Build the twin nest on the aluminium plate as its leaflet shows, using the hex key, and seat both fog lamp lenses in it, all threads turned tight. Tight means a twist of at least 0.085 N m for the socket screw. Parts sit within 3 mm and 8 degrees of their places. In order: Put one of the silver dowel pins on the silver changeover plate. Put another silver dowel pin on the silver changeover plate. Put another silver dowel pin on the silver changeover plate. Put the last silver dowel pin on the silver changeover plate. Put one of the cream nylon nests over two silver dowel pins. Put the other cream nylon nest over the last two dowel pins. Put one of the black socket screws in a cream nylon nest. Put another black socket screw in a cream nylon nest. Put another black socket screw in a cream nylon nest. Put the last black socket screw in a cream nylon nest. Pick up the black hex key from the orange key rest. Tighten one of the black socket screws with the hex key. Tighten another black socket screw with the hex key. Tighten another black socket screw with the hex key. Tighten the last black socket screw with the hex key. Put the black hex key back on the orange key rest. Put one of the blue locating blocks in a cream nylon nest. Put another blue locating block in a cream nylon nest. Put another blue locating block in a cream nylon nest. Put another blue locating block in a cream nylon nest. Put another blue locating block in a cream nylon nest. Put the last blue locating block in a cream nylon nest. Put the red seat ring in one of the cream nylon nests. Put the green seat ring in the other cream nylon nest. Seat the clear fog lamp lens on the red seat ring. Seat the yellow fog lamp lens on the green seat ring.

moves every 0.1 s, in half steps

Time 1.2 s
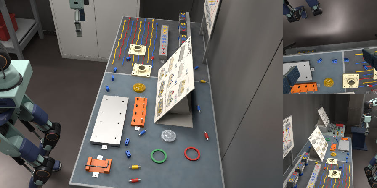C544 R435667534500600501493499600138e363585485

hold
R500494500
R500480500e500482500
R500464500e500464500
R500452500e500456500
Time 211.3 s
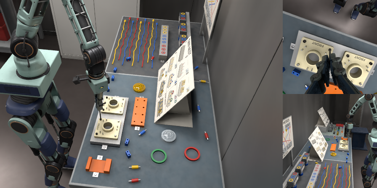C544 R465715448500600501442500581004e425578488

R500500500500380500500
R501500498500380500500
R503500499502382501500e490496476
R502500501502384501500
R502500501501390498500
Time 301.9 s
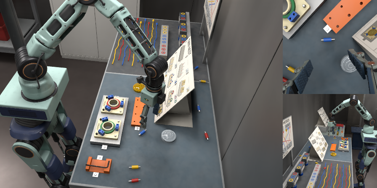C544 R525716434499600500559501581087e462596472

R600502493499534497500e554562505
R587506495499528497500e547558501
R578514495500524496500e545556493
R572524494500522496500
R546544496499512497500
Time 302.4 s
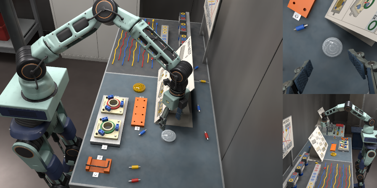C544 R547720432499600500577501564087e476613471

R523562499501504498500
R507568499
R501564498
R500550500
R499532502
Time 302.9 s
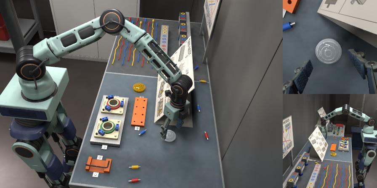C544 R549736433500600500577500563087e482623469

R500514500
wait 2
R500500500
R500502500
R498510499
R498520499
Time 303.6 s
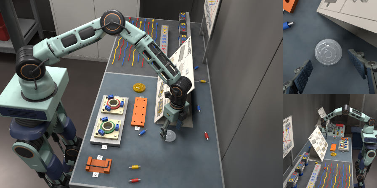C544 R549738432500600500577500563087e483624469

R498528499
R500530500
R500524500
R500516500
R500508500
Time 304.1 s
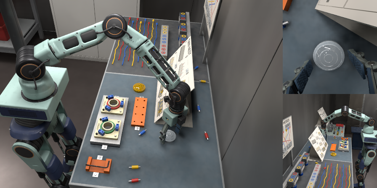C544 R549744432500600500577500563087e484627468

hold
hold
R500500500500500500466
hold
hold
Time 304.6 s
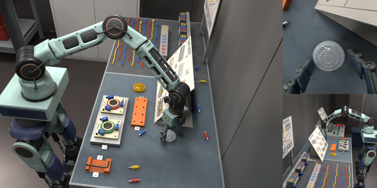C544 R549745432500600500577500563075e484627468

hold
hold
hold
hold
hold
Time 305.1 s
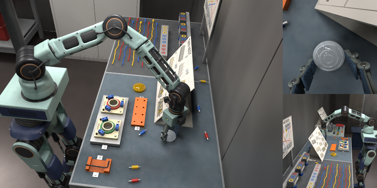C544 R549745432500600500577500563068e484627468

R500482500e496496511
R500462500e491484513
R502436501e483464506
R500414500
R500404500
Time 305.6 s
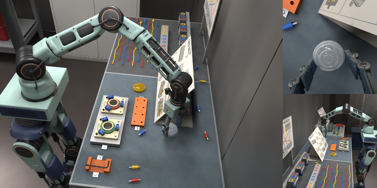C544 R549729432501600500577499563068e481620470

R499402502
R496400503
R486408508
R465430522499492502500e458450522
R444460535499486502500e449450531
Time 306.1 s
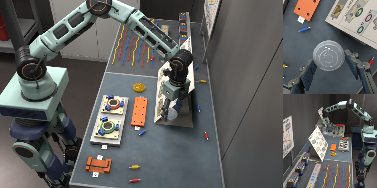C544 R543707436500600500575500566068e472606472

R427480544499480502500e440444533
R417496550500474500500e436444529
R406508558500468500500e429444525
R398516565501464503500e426448518
R395524566501462503500
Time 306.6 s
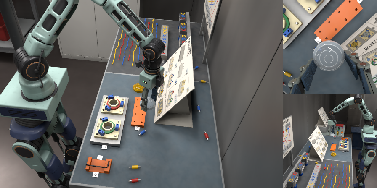C544 R518708451501600500553499585068e453591479

R396530564501462503500
R396534564499462502500
R399538563499462502500
R403542560501464503500
R409546557501468503500
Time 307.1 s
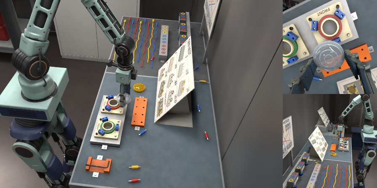C544 R491718467501600500521500598068e437581479

R426546546501476503500e486498513
R445544534501482503500e500506516
R469536519
R485526510
R494514503
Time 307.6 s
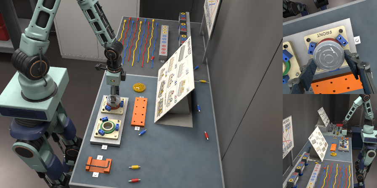C544 R480728474500600500510500599068e436583482

hold
hold
hold
R502502501
hold
R502506501
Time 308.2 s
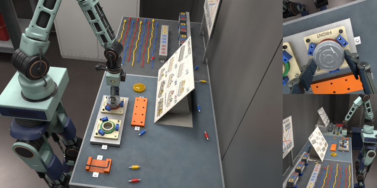C544 R480728474500600500510500599068e437583482

R502508501
R500510500
R500512500
R500514500
R500514500
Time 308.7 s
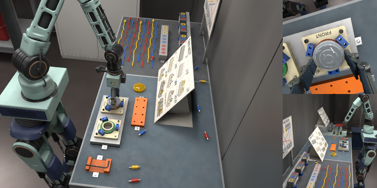C544 R481731474500600500510500599068e440585483

R500510500
R500506500
R500504500
hold
hold
R500504500500500500512
